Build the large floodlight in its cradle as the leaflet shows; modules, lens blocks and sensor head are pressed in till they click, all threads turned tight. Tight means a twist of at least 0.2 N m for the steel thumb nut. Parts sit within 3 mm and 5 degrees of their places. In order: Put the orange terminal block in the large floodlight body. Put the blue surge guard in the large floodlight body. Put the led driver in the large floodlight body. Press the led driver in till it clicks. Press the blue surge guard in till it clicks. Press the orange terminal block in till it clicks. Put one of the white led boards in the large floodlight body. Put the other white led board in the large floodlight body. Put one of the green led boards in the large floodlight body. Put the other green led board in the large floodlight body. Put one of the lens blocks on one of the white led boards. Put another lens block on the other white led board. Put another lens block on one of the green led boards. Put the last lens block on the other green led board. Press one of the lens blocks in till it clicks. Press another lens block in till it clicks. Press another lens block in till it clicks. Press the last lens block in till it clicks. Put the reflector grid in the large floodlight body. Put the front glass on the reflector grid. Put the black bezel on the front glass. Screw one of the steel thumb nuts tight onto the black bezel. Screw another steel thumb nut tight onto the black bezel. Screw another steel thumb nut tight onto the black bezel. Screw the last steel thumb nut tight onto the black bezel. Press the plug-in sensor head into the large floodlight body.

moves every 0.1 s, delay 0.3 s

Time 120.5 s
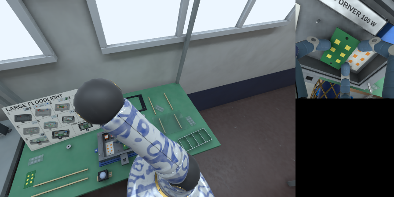C550 R469690322502600499595498530051t500465637i527517637m473517637e475552291

hold
Rt500503499i500498500m500498500
Rt500502500i502499501m498499501
Rt500499501i504501501m496501501
R500499500i505501502m495501502
R500497500
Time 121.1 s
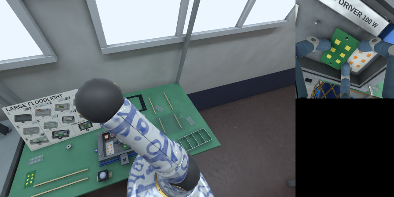C550 R469691322502600499595498530051t500465637i527517637m473517637e474552292

R500495500i503500501m496500501
R500491500i501500500m499500500
R500486500
R500478499t500499501
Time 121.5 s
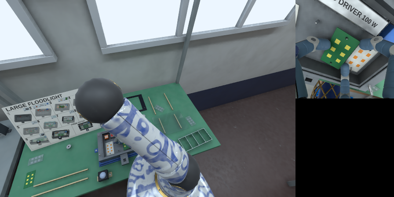C550 R469690322502600499595498530057t500464638i531519639m468518639e475552292

R500466499
R500466500
R500481500
hold
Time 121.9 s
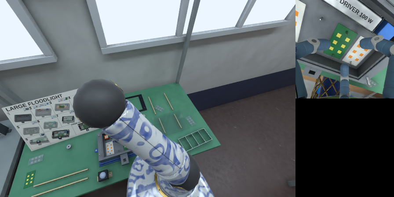C550 R469684321502600500595499530058t500464638i532518639m467518639e478548287

hold
hold
R500499500
B499503500
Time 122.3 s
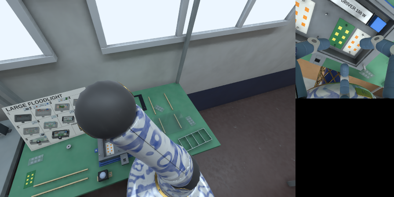C550 R469675321502600500595498530059t500463639i532518639m467518639e483543280

B498508500
B496514500
B494519500
R500500500 B492524500
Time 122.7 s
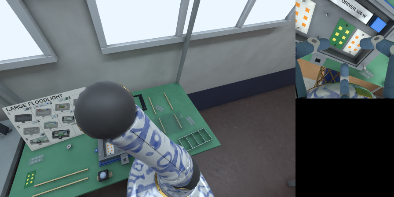C550 R469675321502600500595498530059t500463639i532518639m467518639e483543280

B491529500
B490533501
B489536501
B488538500
